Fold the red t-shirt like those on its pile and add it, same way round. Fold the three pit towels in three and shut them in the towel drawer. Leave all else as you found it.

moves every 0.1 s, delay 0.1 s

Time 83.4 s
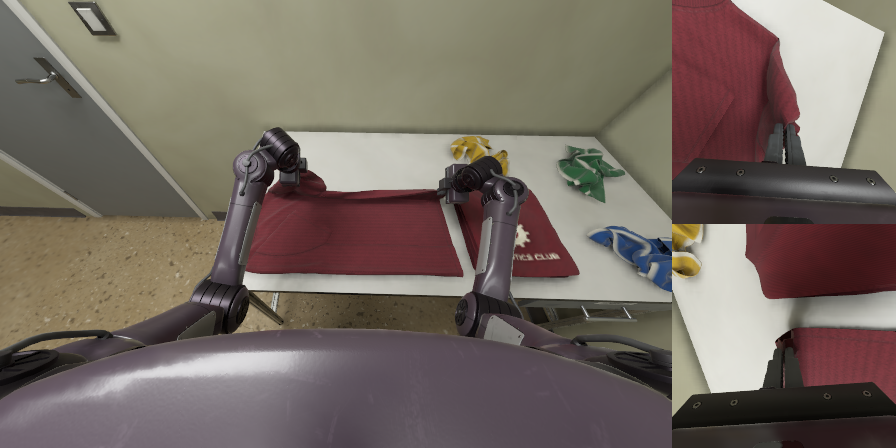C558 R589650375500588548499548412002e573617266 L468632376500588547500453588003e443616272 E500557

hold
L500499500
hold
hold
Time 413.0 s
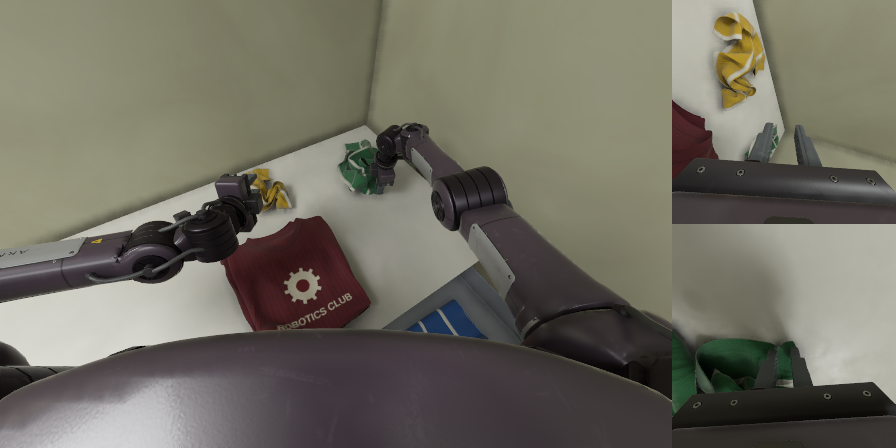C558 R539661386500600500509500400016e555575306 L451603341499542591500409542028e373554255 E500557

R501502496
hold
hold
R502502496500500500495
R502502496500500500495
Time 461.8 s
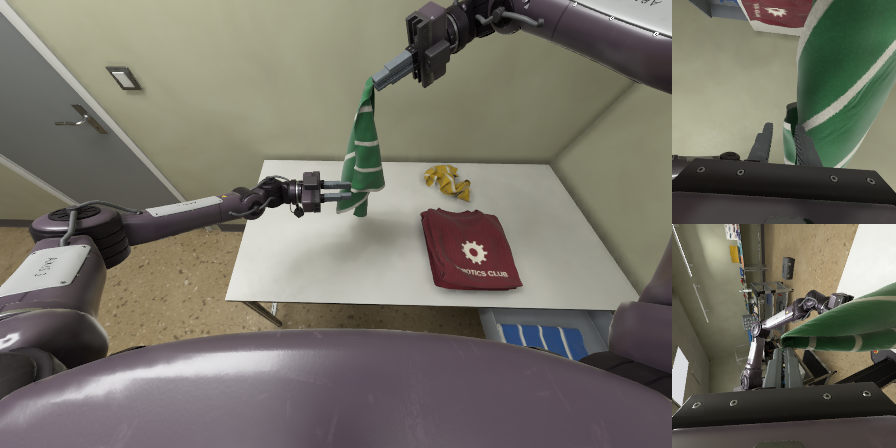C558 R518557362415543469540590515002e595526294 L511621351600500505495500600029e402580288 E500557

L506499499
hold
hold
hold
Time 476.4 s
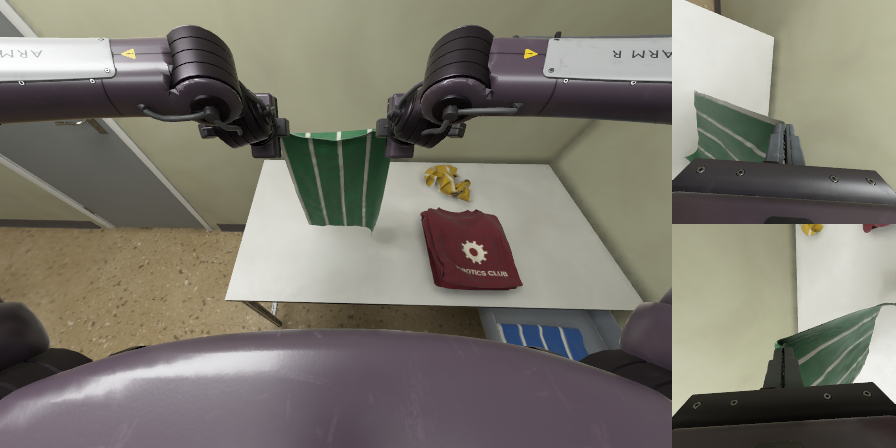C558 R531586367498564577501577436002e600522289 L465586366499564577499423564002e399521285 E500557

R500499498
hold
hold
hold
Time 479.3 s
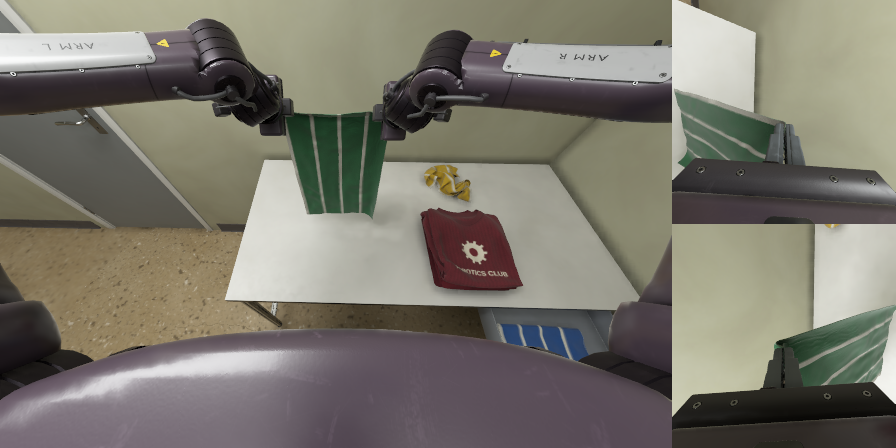C558 R531588389499558582501582442002e594527295 L465586388499558582500418558002e405525292 E500557

R500503523504500500500 L500501523503500500500e511503508
R500502523503500500500 L500501522503500500500
R500501522503500500500 L500500522504500500500
R500502521503500500500 L500500521504500500500
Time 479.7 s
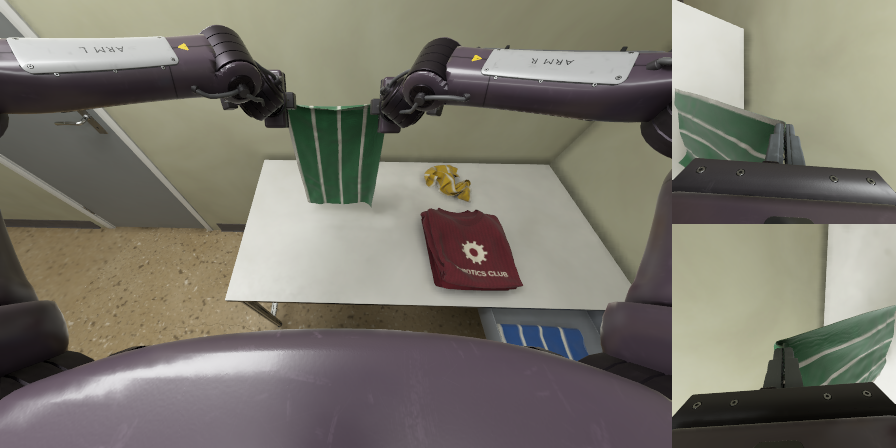C558 R531590400500554584501584446002e590530298 L465586399499554584499416554002e409526294 E500557

R500502522504500500500 L500500521503501501500
R501502522504500500500e485506509 L500500522503501500500
R501502522503500500500 L500501523504500500500
R500501522503500501500 L500501522504500500500
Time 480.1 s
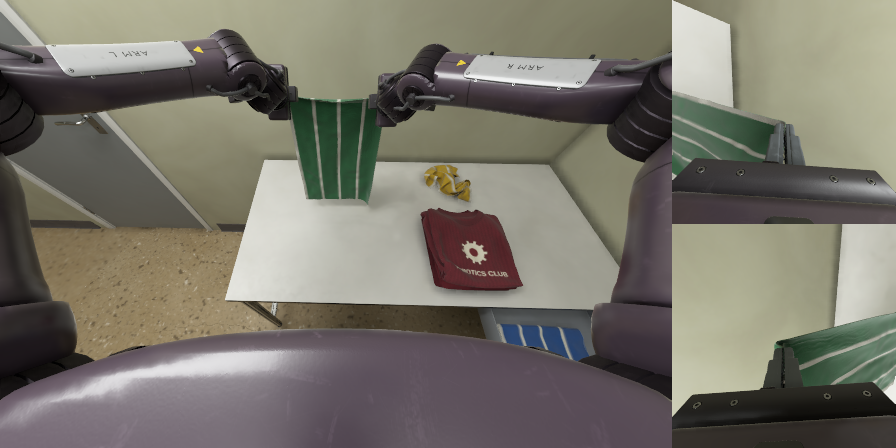C558 R531591410500550587501587450002e585532301 L465587410500550586500414550002e414529298 E500557

R500503522503500501500 L500501522503500500500e518508510
R500502522504500500500 L500501522503500500500e519509510
R501503522504500500500 L500502522504500500500e519512510
R501503522503500500500 L500504521504500500500
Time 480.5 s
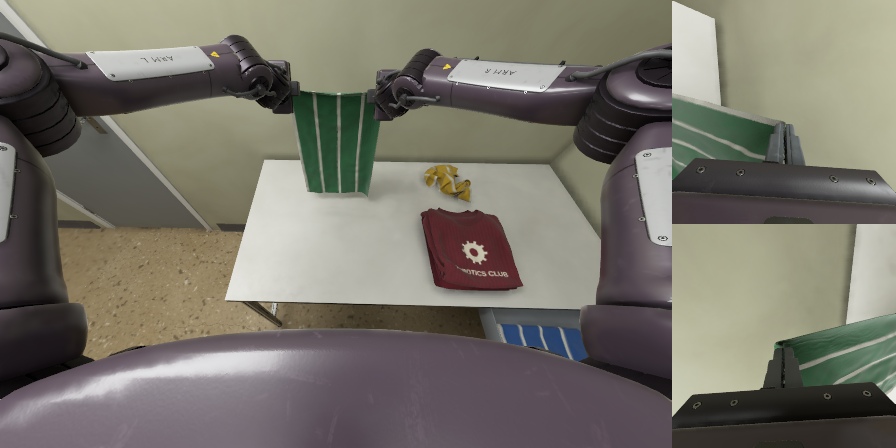C558 R531592421499545589500589455002e579536304 L465588421499546589500411546002e420533301 E500557

R500504521503500500500 L500503521504500500500
R500504521504500500500 L500504521503500500500
R500504521504500500500 L500504522503500500500
R500504522503500500500 L500504522504500500500
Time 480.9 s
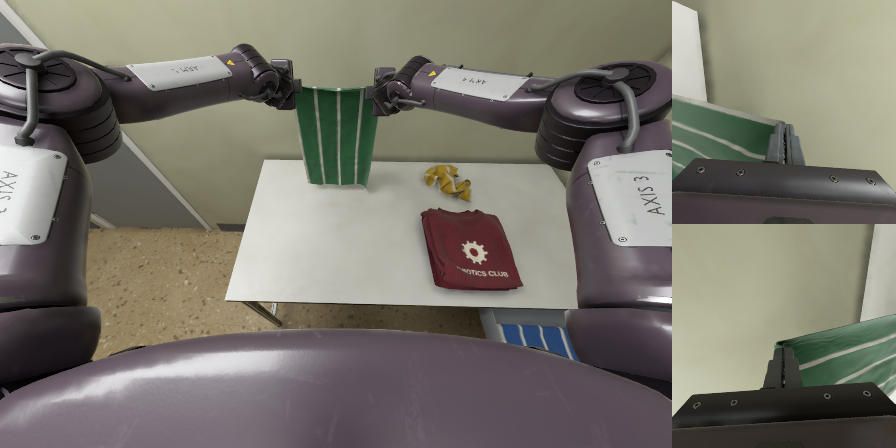C558 R531594430499542591500591458002e573541306 L465590430499543590500410543002e426537304 E500557

R501503522503500500500 L500504521504500500500
R500503519503500500500 L500503519503500500500
R500501509 L500501510
hold
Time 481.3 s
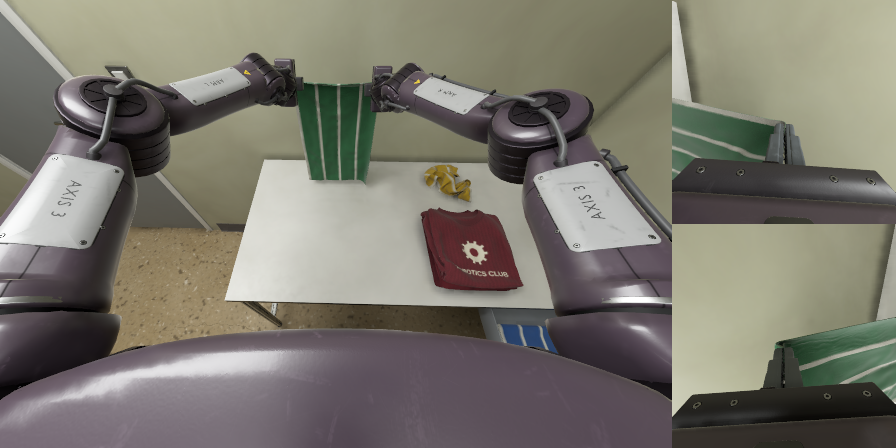C558 R531597442499538592501592462002e561550308 L465593441500538592500408538002e437546307 E500557

R501497495501501500500
L499497495
hold
hold
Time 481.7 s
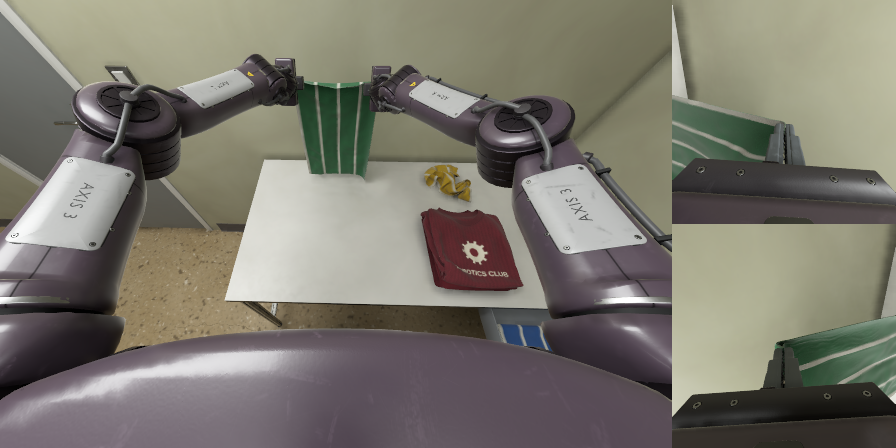C558 R531597442500537593500593463002e561550309 L465592441499538592500408538002e437546307 E500557

hold
L500500497
R502499495 L501499495
hold
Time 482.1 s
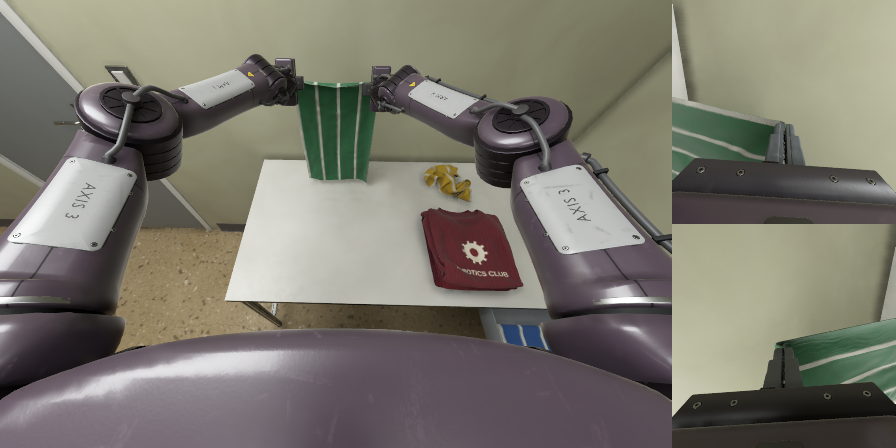C558 R531597442500537593500593463002e560550308 L465593441499538592500408538002e437546307 E500557

hold
L499499497
hold
hold
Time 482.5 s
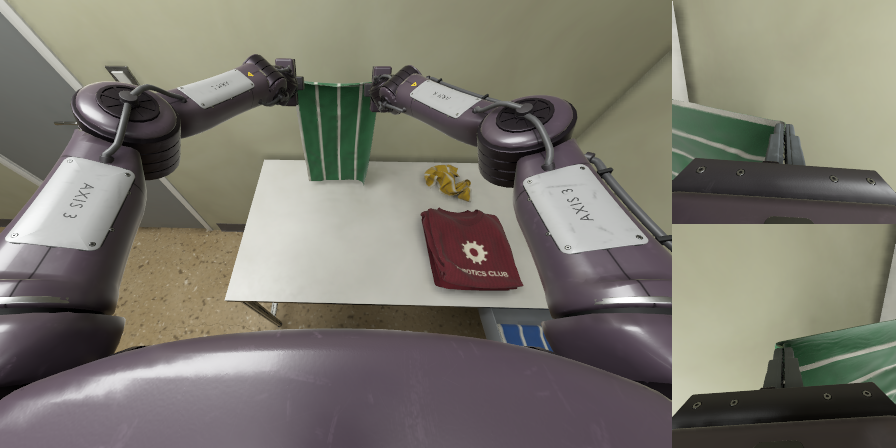C558 R531597442500537593500593463002e561550308 L465593441499538592500408538002e437546307 E500557

hold
hold
hold
hold
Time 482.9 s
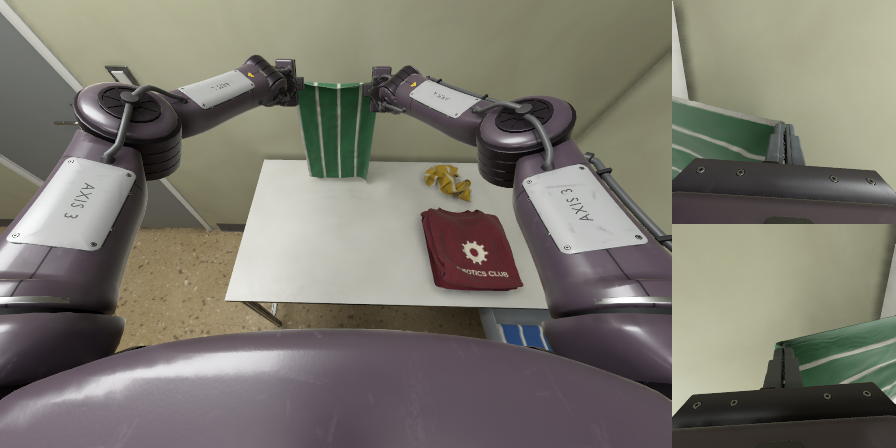C558 R531597442500537593500593463002e561550308 L465593441499538592500408538002e437546307 E500557

hold
hold
hold
hold
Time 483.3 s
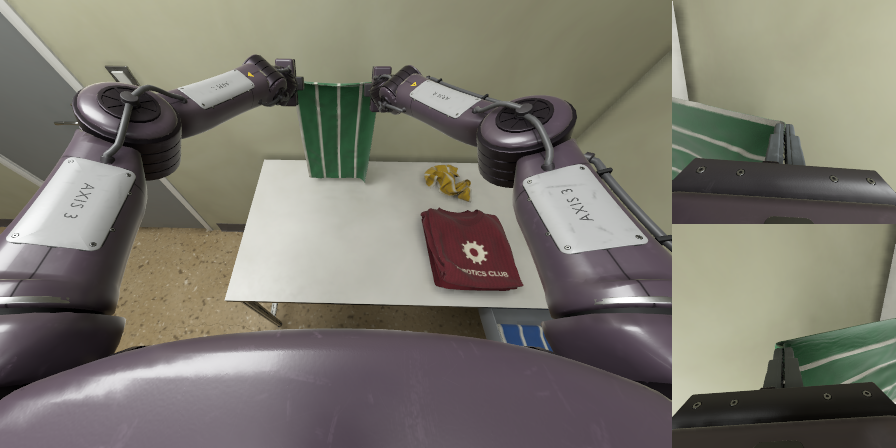C558 R531597442500537593500593463002e561550308 L465593441499538592500408538002e437546307 E500557

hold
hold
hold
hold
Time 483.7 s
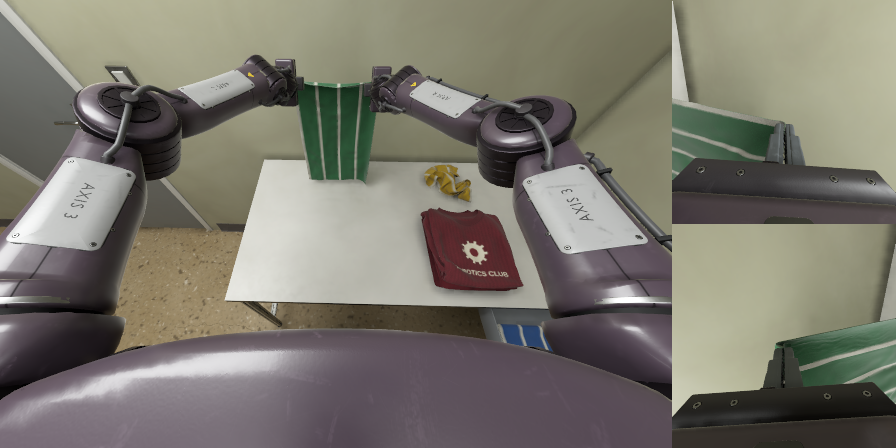C558 R531597442500537593500593463002e561550308 L465593441499538592500408538002e437546307 E500557

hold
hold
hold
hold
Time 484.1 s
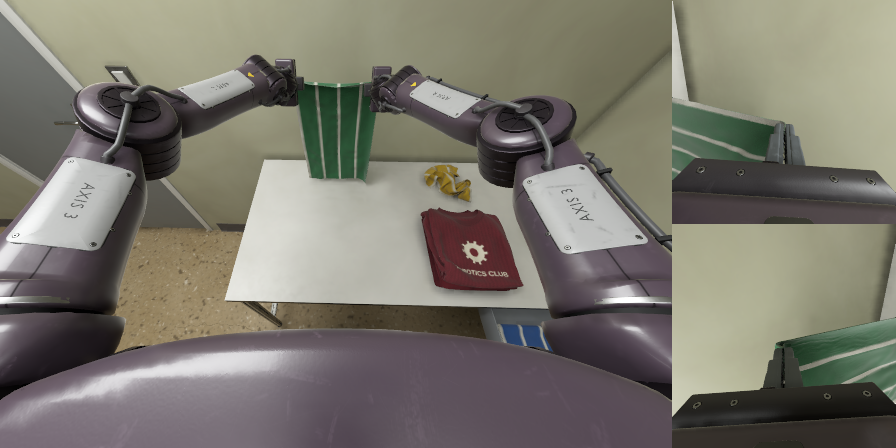C558 R531597442500537593500593463002e561550308 L465593441499538592500408538002e437546307 E500557

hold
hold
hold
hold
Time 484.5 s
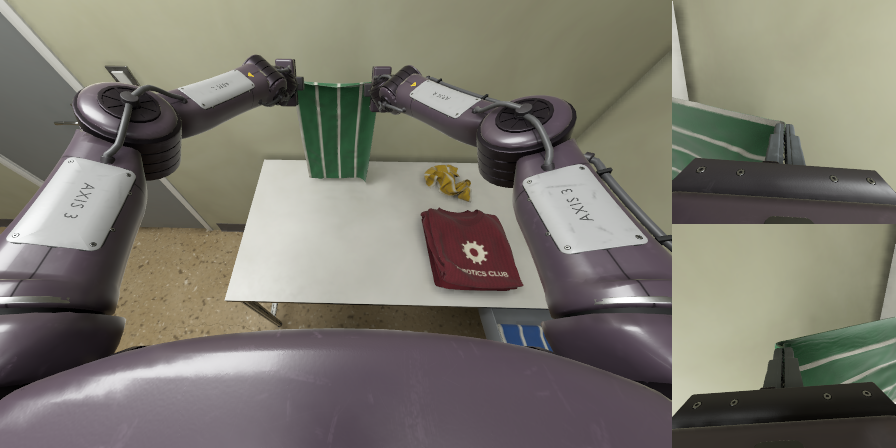C558 R531597442500537593500593463002e561550308 L465593441499538592500408538002e437546307 E500557

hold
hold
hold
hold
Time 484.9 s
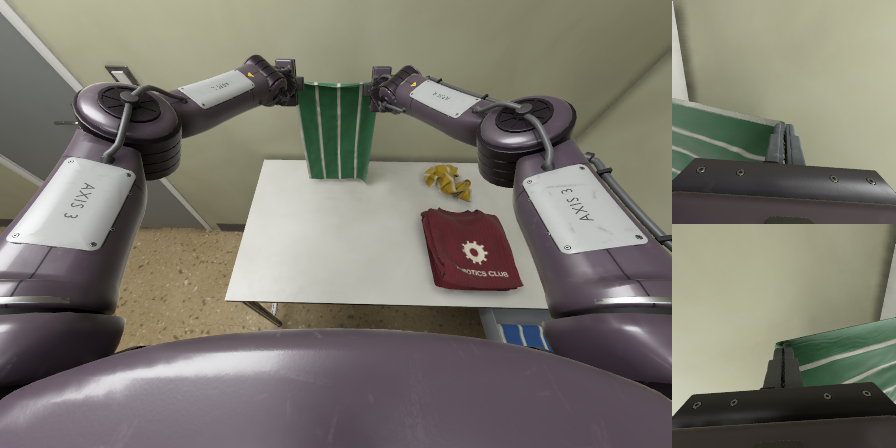C558 R531597442500537593500593463002e561550308 L465593441499538592500408538002e437546307 E500557

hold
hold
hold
R500504490 L499503491
R500510484499499500500 L498508485500499499500
